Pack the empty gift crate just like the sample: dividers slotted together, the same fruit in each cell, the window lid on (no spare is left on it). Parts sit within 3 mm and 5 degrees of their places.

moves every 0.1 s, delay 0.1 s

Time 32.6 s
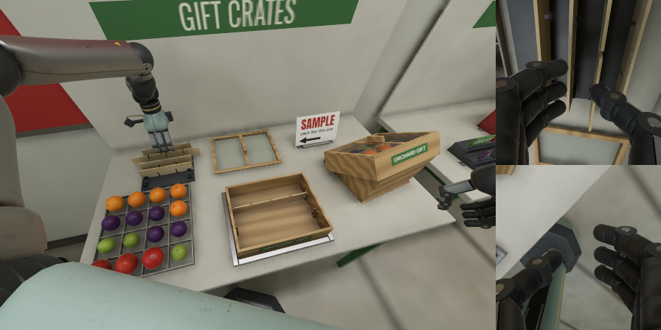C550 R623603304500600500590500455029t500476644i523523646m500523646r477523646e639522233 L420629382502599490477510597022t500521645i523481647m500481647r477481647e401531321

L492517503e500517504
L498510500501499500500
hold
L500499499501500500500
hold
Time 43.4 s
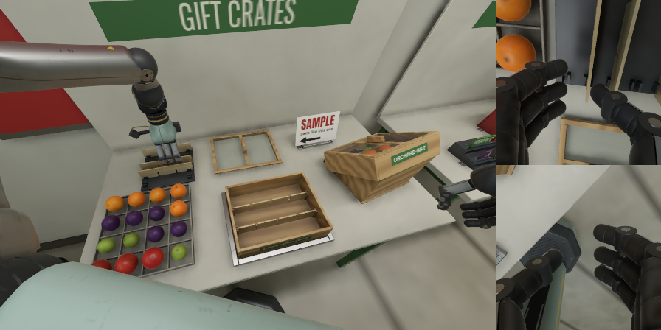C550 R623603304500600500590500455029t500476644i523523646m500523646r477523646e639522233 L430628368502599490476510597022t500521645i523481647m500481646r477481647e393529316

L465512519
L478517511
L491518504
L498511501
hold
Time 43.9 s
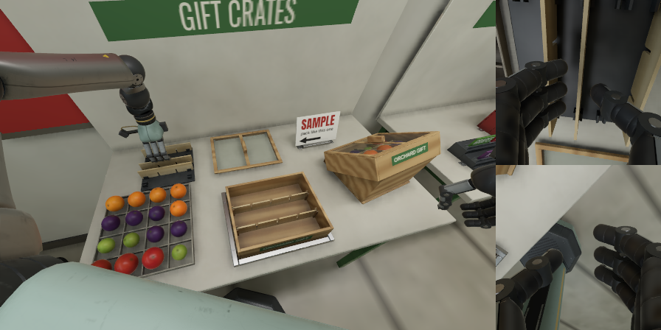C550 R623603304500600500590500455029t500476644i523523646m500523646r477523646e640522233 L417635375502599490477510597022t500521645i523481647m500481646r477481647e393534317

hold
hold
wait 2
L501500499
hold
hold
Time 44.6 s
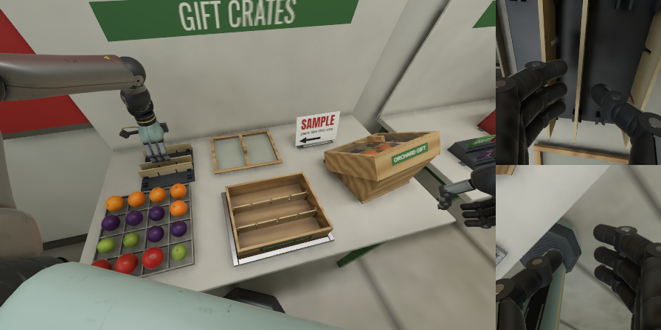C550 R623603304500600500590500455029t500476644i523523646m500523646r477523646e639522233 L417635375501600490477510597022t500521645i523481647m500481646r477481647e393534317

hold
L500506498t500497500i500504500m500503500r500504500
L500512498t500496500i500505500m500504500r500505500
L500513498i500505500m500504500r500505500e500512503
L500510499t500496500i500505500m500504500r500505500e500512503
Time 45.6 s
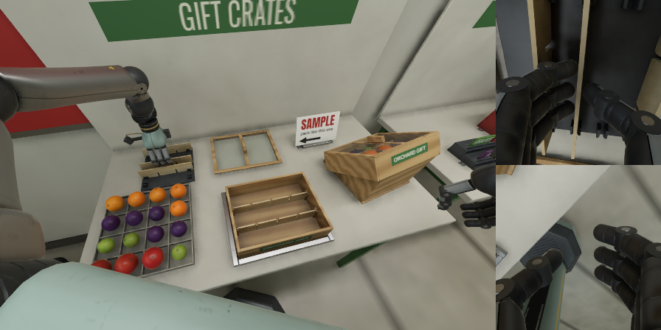C550 R623603304500600500590500455029t500476644i523523646m500523646r477523646e639522233 L417642375501600490476510597006t500513645i523491647m500490646r477491647e392540318

Lt500496500m500505500r500504500
Lt500499500i500502499m500500499r500501499
L500498499t500494497i500504498m500502499r500504498
L500490499t500488494i500507496m500505497r500507496
L500479499t500485492i500509496m500507497r500509496
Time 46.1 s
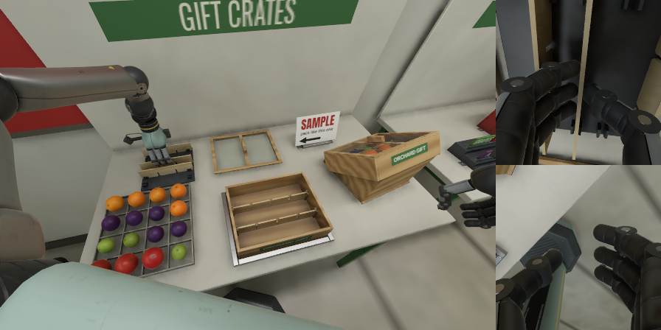C550 R623603304500600500590500455029t500476644i523523646m500523646r477523646e639522233 L417641375501600490476510597001t500511645i523493647m500493646r477493647e392540318

L500466499t500486493e502482497
L502456498500501500500e504475496
L514459493500506500500
L528469488500511501500
L538483484499514501500
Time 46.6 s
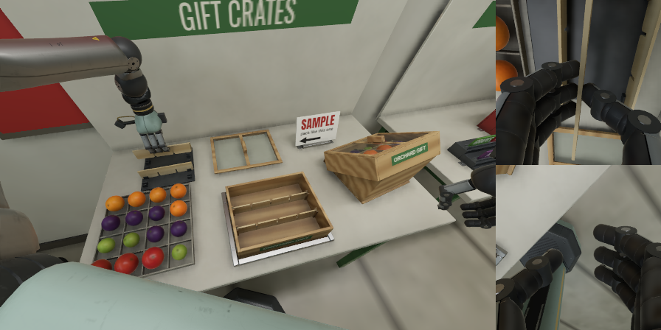C550 R623603304500600500590500455029t500476644i523523646m500523646r477523646e640522233 L422623373501600491482509598000t500510644i523494647m500494646r477494646e392531315

L543495482499516501500
L545500481499517501500
L545500480499517500500e521492511
L545499480500517500500
L545499480500518500500
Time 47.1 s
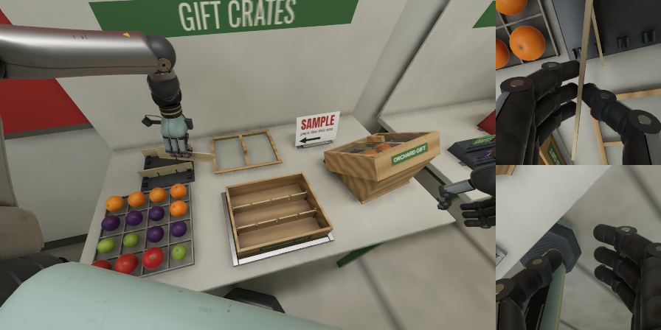C550 R623603304500600500590500455029t500476644i523523646m500523646r477523646e639522233 L445620364496599490513510599000t500510644i523494647m500494646r477494646e400526319

L545500480500518500500e530491511
L545499481500517501500e534489511
L545498481500517501500e535492511
L544500480499517500500e535495510
L544500480500517500500
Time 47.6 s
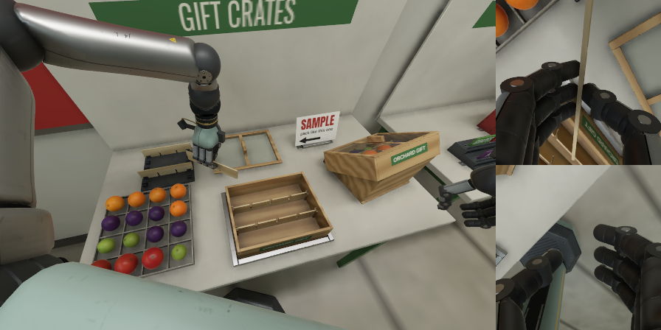C550 R623603304500600500590500455029t500476644i523523646m500523646r477523646e639522233 L470620354491599492544511589000t500510644i523494647m500494646r477494646e415521325

L544499480500517500500
L545499480500517500500
L545499481500517500500
L544500481500517500500
L544500480500517500500e545496499
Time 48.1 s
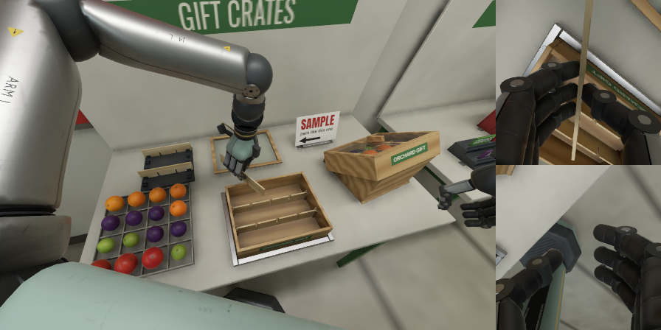C550 R623603304500600500590500455029t500476644i523523646m500523646r477523646e639522233 L496620344488599496571512570000t500510644i523494647m500494646r477494646e436519328

L543499480501517500500
L544498480501517500500
L544499480500517500500
L543500481500517500500
L541500481501517500500
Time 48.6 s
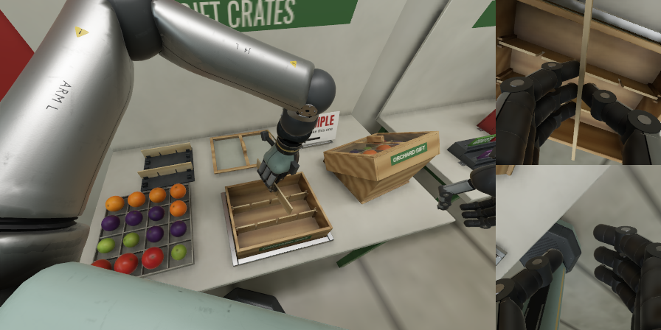C550 R622603304500600500590500455029t500476644i523523646m500523646r477523646e639522234 L520620334486599500589512543000t500510644i523494647m500494646r477494646e461518326

L538500482501515500500
L528503487501511500500
L517506492500507500500
L506504496500503499500
hold
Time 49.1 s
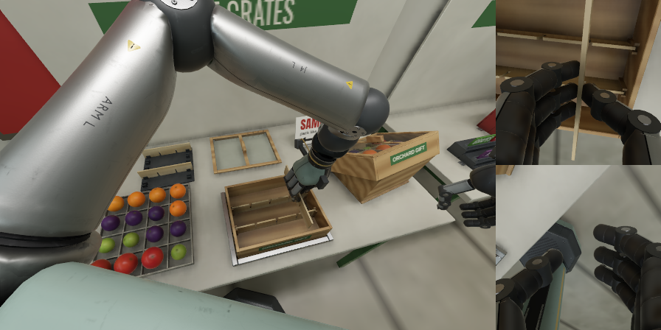C550 R622603304500600500590500455029t500476644i523523646m500523646r477523646e638522234 L536622328486599504596513524000t500510644i523494647m500494646r477494646e478519320

hold
hold
hold
hold
hold
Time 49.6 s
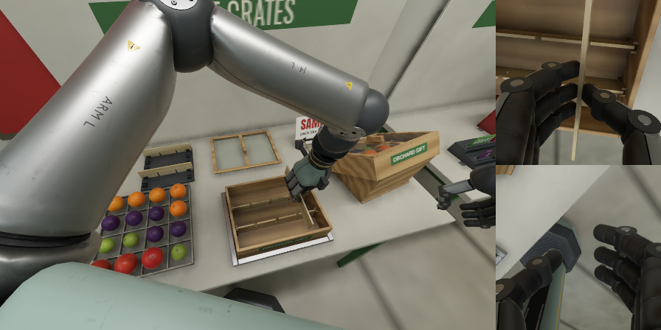C550 R622603304500600500590500456029t500476644i523523646m500523646r477523646e639522234 L536622327486599504596512524000t500510644i523494647m500494646r477494646e478519320

hold
L498499499
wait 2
L498501500
L498503500501499500500
L498506499
L499508498
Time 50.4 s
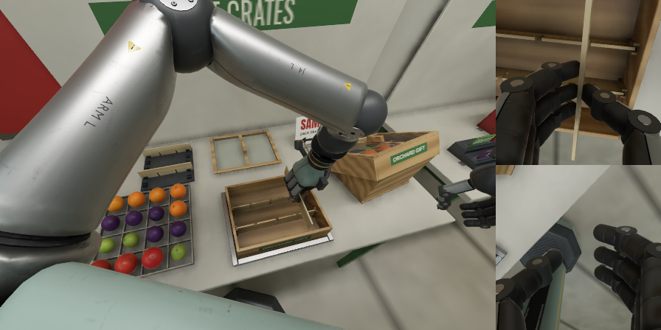C550 R622603304500600500590500455029t500476644i523523646m500523646r477523646e639522234 L536623328486599505596512524000t500510644i523494647m500494646r477494646e478519321

L499508497
L499505497
L499505499497500500500
L498507501495500499500
L498509502495500498500
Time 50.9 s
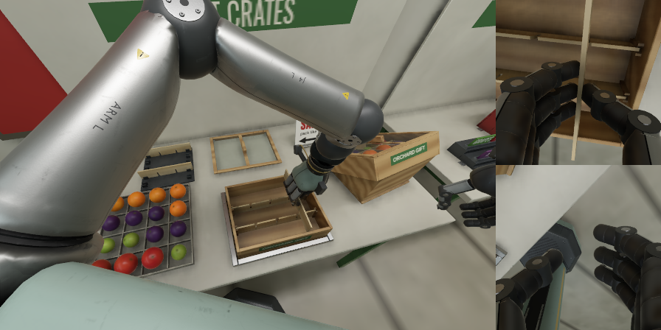C550 R622603304500600500590500455029t500476644i523523646m500523646r477523646e639522234 L536627327486599503596513524000t500510644i523494647m500494646r477494646e479522321

L498510501497500499500
L498512500
L499513499
L499514500
L499516500
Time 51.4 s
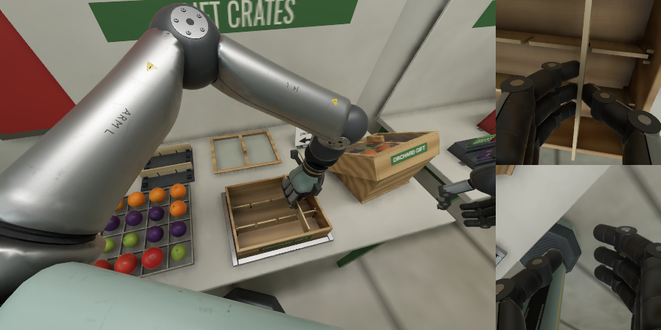C550 R622603304500600500590500455029t500476644i523523646m500523646r477523646e639522234 L536633328487599498596513524000t500510644i523494647m500494646r477494646e479527323

L498516499
L498515500
L499511500
L499507499
hold
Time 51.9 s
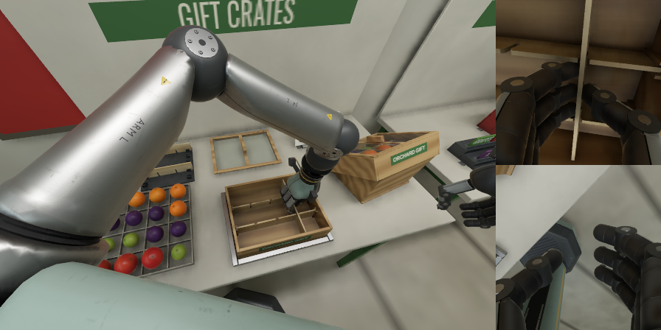C550 R622603304500600500590500455029t500476644i523523646m500523646r477523646e639522234 L536642328487599498596513524000t500510644i523494647m500494646r477494646e480533324

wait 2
Lt500490496i500507497m500505498r500506498
Lt500497498i500502499m500502499r500502499
Lt500501500i500499500m500499500r500499500
L499498499
Li500499500m500499500r500499500
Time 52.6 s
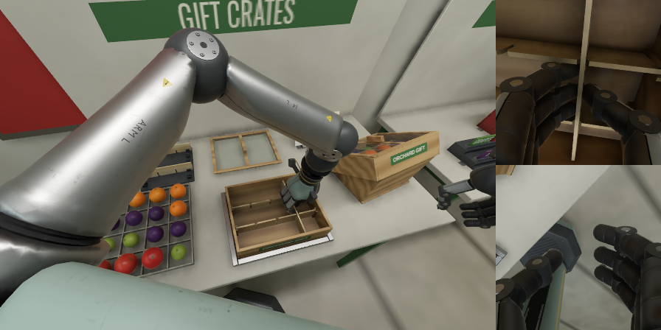C550 R622603304500600500590500455029t500476644i523523646m500523646r477523646e639522234 L536643328487599498596513524001t500512644i523493647m500493646r477493647e480533325

L498497499t500501500i500499500m500499500r500499500
L498488499t500503500i500497500m500497500r500497500
L498478500t500508500i500492500m500493500r500492500e497484496
L494467501500498500500t500510500i500489500m500491501r500490500
L487463503500496500500t500507501m500492501
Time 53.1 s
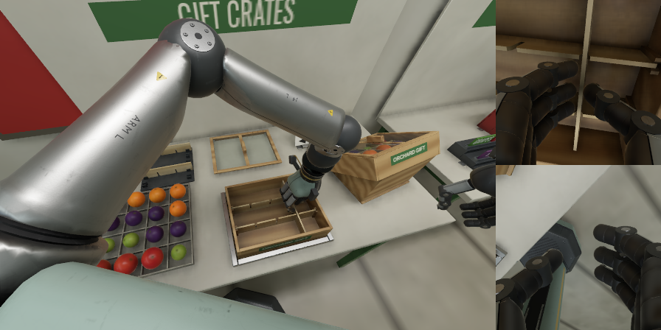C550 R622603304500600500590500455029t500476644i523523646m500523646r477523646e639522233 L535637328488599499596512524008t500515644i523490647m500489646r477489647e479529324

L473475508500491500500t500503501i500495500r500495500
L461492513500485500500m500497500
L455500515499483499500
L455500515499483499500
L456499514500483500500
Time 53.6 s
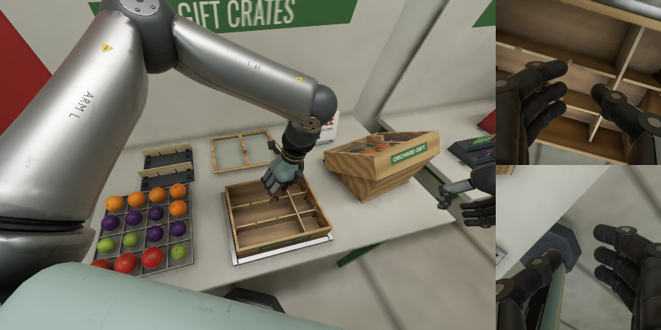C550 R622603304500600500590500455029t500476644i523523646m500523646r477523646e639522234 L520627333489599496589512543022t500521645i523481647m500481647r477481647e461523328

L456499513501483501500e461499504
L455499513500484500500e460499502
L456499514500484500500
L455500515500483500500
L455500515500483500500
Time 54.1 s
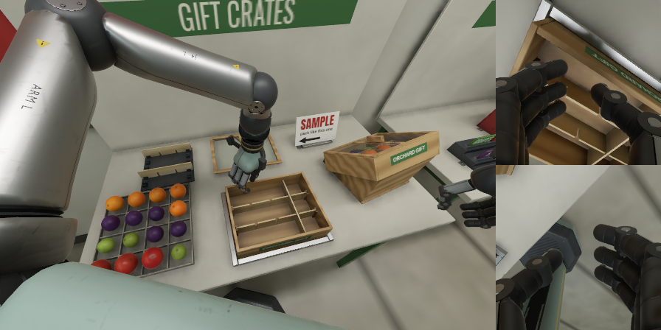C550 R622603304499600500590501455029t500476644i523523646m500523646r477523646e639522234 L496628341491599493571511569022t500521645i523481647m500481646r477481647e438523330

L455499514500483500500
L455499514501483500500
L456499513501484500500e465502490
L455499514500483500500e467502489
L455499514500483500500e468503488
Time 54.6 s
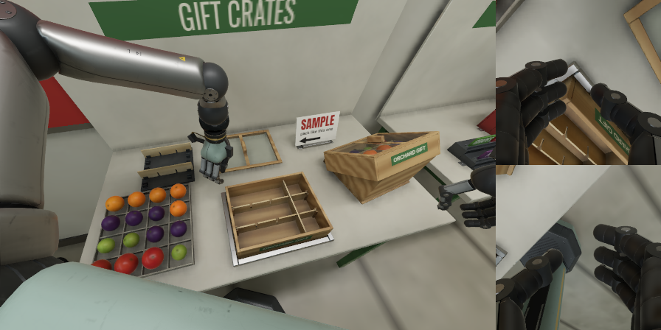C550 R623603304499600500590500455029t500476644i523523646m500523646r477523646e639522233 L472628349495599491545510588022t500521645i523481647m500481646r477481647e415525326

L454500514501483500500
L455499514501483500500
L456499514500483500500
L456500514500483501500
L455500514501484501500
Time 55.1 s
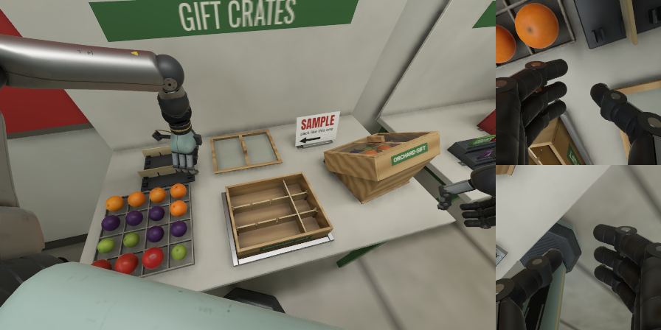C550 R623603304500600500590500455029t500476644i523523646m500523646r477523646e639522233 L448627357498599490515510598022t500521645i523481647m500481646r477481647e398528319

L456499514501484500500
L456500513500483500500e484505489
L460506511500485500500e490505493
L468512510501488501500
L480517506501492501500
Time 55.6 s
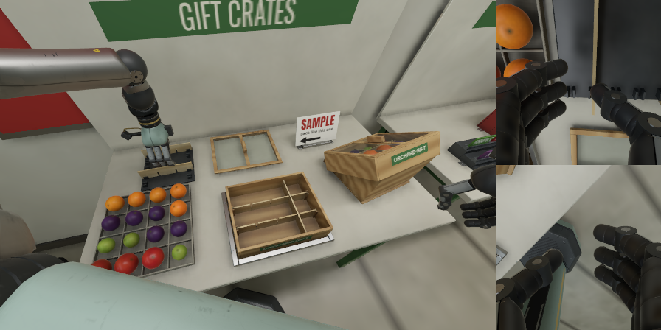C550 R623603304500600500590500455029t500476644i523523646m500523646r477523646e640522233 L425629364501600490484510598022t500521645i523481647m500481646r477481647e388532312

L492517502
L498511499
hold
hold
hold
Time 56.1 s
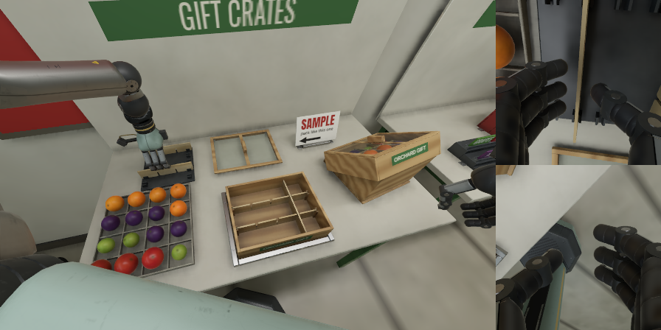C550 R623603304500600500590500455029t500476644i523523646m500523646r477523646e639522233 L419635366501600491477509597022t500521645i523481647m500481646r477481647e386535312

hold
hold
L501499500
hold
hold
hold
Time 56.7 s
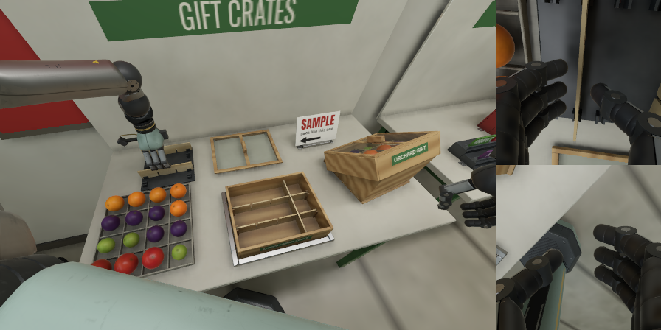C550 R623603304500600500590500455029t500476644i523523646m500523646r477523646e639522233 L420635366501600491477509597022t500521645i523481647m500481646r477481647e387535312

L500507498500499499500t500496500i500504500m500503500r500504500
L500514498t500494500i500506500m500505500r500505500
L499515499500500499500t500494500r500505500
L499512499t500494500i500506500m500505500r500505500
L500507499t500494500i500506500m500505500r500505500e500507502
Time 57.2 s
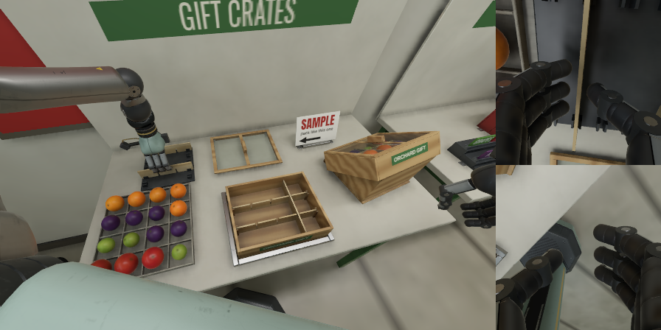C550 R623603304500600500590500455029t500476644i523523646m500523646r477523646e639522233 L420640366502600491477510597014t500517645i523486647m500485647r477485647e387537313

L500502499t500494500i500506500m500505500r500505500e499508501
Lt500494500i500506500m500505500r500506500
Lt500494500i500506500m500505500r500506500
Lt500499499i500501499m500505500
L500500499t500496498i500504498m500501499r500502499
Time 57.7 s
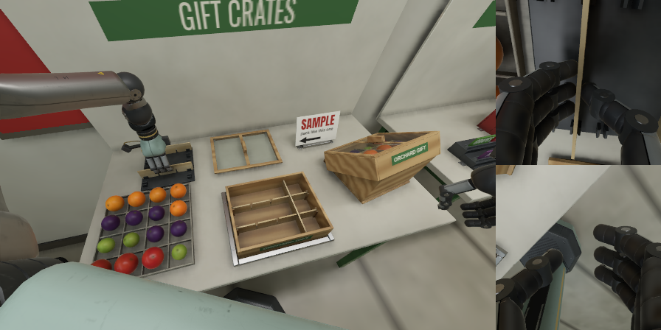C550 R623603304500600500590500455029t500476644i523523646m500523646r477523646e639522233 L420642366503600491477509597002t500510646i523492648m500491647r477492647e386540313

Lt500489495i500507497m500503498r500505497
L500498499t500483492i500509496m500506497r500507496
L500491499t500482491i500510496m500507497r500508496
L500481499
L499467499r500509496
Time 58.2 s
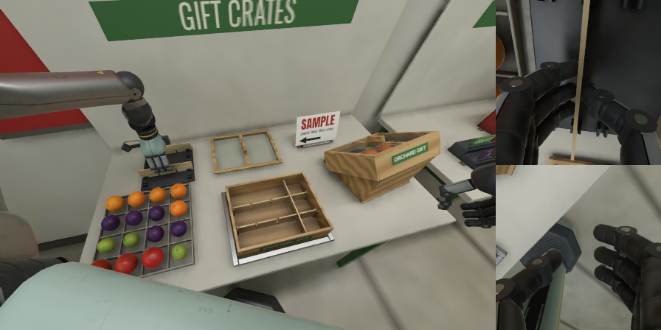C550 R623603304500600500590500455029t500476644i523523646m500523646r477523646e639522233 L420641366502600491477509597000t500509645i523493647m500492646r477493647e386539313

L501457498t500484492e501479495
L510458494500504500500e505478498
L520465490500509501500e508481501
L529480487500513501500e512487506
L536493484499516501500e516492511
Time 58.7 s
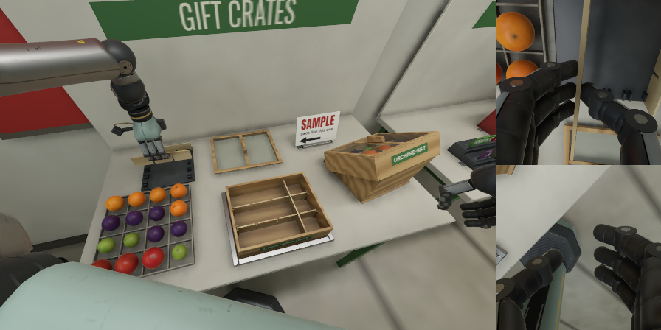C550 R623603304500600500590500455029t500476644i523523646m500523646r477523646e640522234 L424622364502600491483509598000t500509645i523493647m500492646r477492647e386530310

L539499483499518501500e518494513
L539500483499518501500e520493513
L539500482499518500500e523490513
L539499482500517500500e525488512
L538499482500517501500e526490513
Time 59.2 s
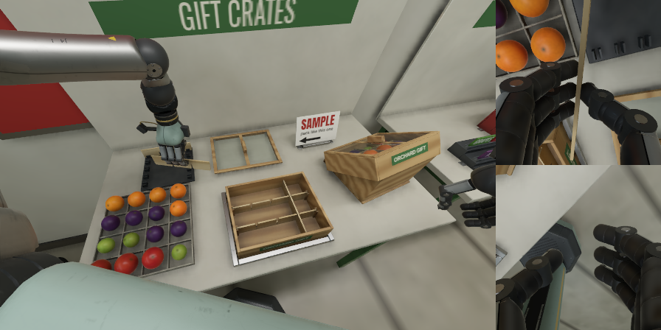C550 R623603304500600500590500455029t500476644i523523646m500523646r477523646e639522233 L445620355497599490516510598000t500509645i523493647m500492646r477492647e395525316

L538500482500518501500e528493514
L538500483500518500500e529494513
L538500483500517500500e530494512
L539499482500517500500e534495512
L538499482500517500500e534495510
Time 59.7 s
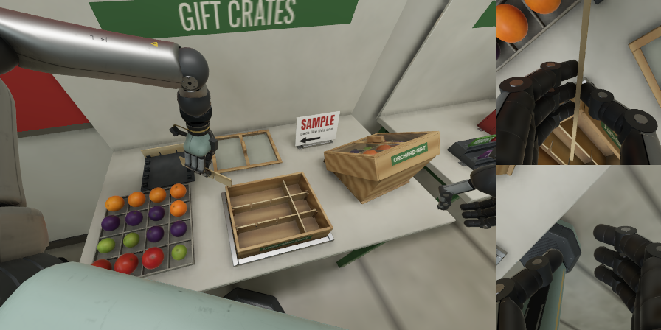C550 R623603304500600500590500455029t500476644i523523646m500523646r477523646e639522233 L466620346492599493547510588000t500509645i523493647m500492646r477492647e410521322

L538499482500517500500
L537499482500517501500
L537499482500518501500
L538500483500518500500
L537500483501517500500
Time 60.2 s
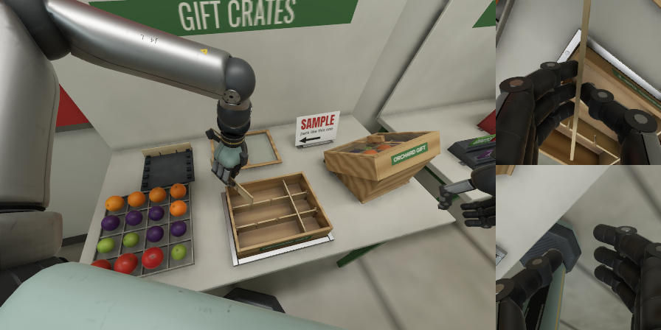C550 R623603304500600500590500455029t500476644i523523646m500523646r477523646e639522233 L487620337488599496573512567000t500509645i523493647m500492646r477492647e430518327

L537499482501517500500
L537499482501517500500e541494497
L537499482500517500500
L535499483500517500500
L532500484501515500500
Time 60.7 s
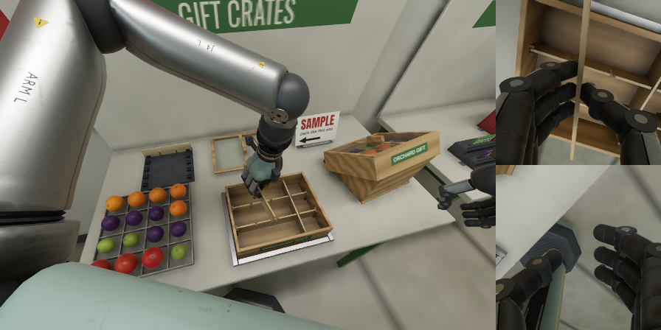C550 R623603304500600500590500455029t500476644i523523646m500523646r477523646e639522234 L508620329486599501591512540000t500509645i523493647m500492646r477492647e452515327

L523503488501511500500
L514506493500507499500
L505505497500503499500
hold
hold
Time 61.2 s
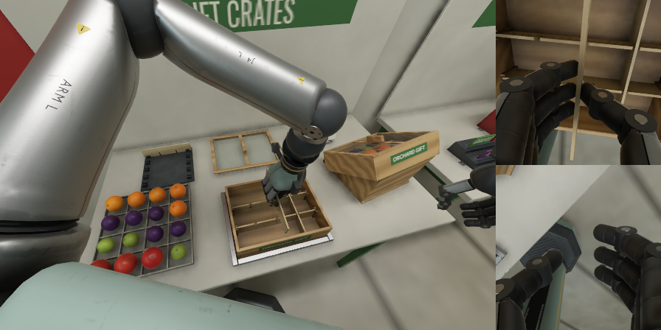C550 R622603304500600500590500455029t500476644i523523646m500523646r477523646e639522234 L520622324487599504597512523000t500509645i523493647m500492646r477492647e463516325

hold
hold
hold
L498499499
hold
L498499499
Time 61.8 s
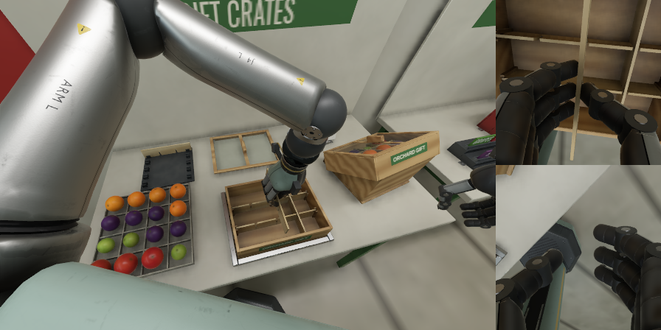C550 R622603304500600500590500455029t500476644i523523646m500523646r477523646e639522234 L520622324487599504596512524000t500509645i523493647m500492646r477492647e463516325

hold
hold
L499502499
L499505498501499499500
L499507498m500508497
L498508498
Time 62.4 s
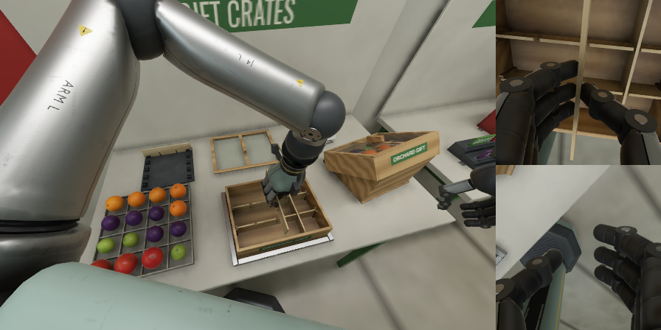C550 R622603304500600500590500455029t500476644i523523646m500523646r477523646e639522234 L520623324487599505596511524000t500509645i523493647m500492646r477492647e463517325

L499507497
L500505496
L499505498498500499500
L498507501495500498500
L498509502495500499500
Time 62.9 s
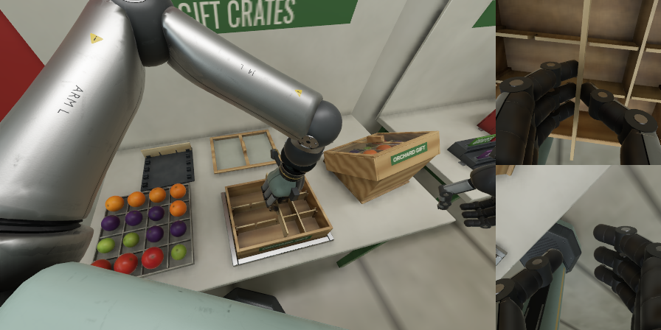C550 R622603304500600500590500455029t500476644i523523646m500523646r477523646e639522234 L520627323488599504596511524000t500509645i523493647m500492646r477493647e464520326

L498511502497500499500
L498512500
L499512500
L499514500500500500500
L499517500
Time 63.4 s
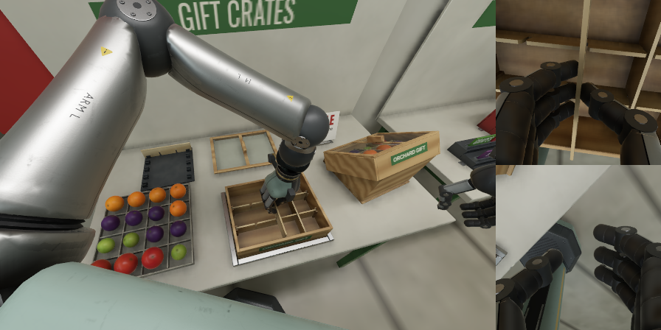C550 R622603304500600500590500455029t500476644i523523646m500523646r477523646e639522234 L520633324490599499597510524000t500509645i523493647m500492646r477493647e463525329

L499517500
L498515499
L498511499
L499507499
L499503499
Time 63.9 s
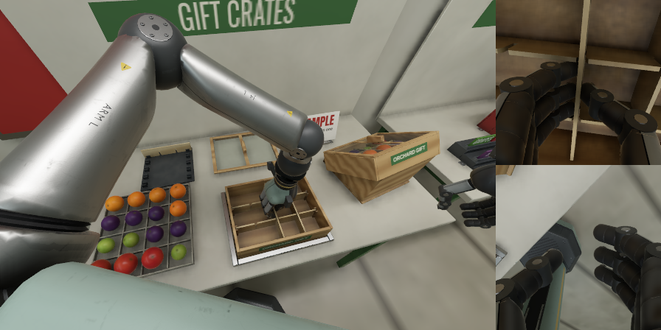C550 R622603304500600500590500455029t500476644i523523646m500523646r477523646e639522234 L519642324489599499597511524000t500509645i523493647m500492646r477493647e465531330

hold
hold
Lt500492497i500505498m500504498r500505498
L499498500t500499500i500501500m500501500r500501500
Lt500501500i500499500m500499500r500499500
hold
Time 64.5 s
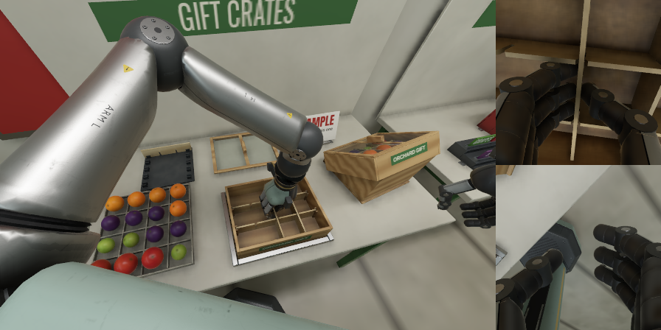C550 R622603304500600500590500455029t500476644i523523646m500523646r477523646e639522234 L519643324489599499597511524001t500510646i523492648m500492647r477492647e465531330

Lt500500499i500499499m500499499r500499499
L499497499t500501500i500499500m500499500r500499500
L498488499t500505499i500494500m500495500r500495500
L498477500t500509499i500491500m500492500r500492500e496483496
L494467502500498500500t500509499i500491499m500491500r500491500
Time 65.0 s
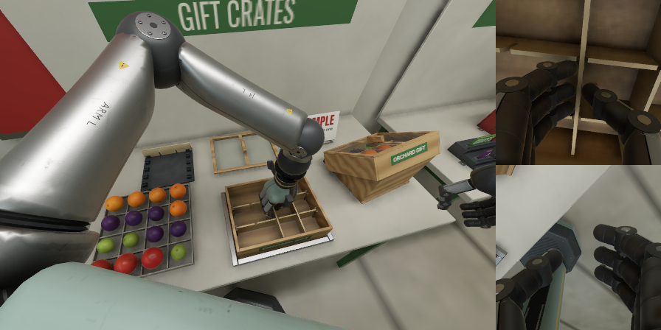C550 R622603304500600500590500455029t500476644i523523646m500523646r477523646e639522233 L519639324490599499597510524007t500513645i523488647m500489646r477489647e464530330

L488462506500496500500t500506500
L475475514500491500500
L464492522499485500500
L459499527499483500500
L458500527500483500500
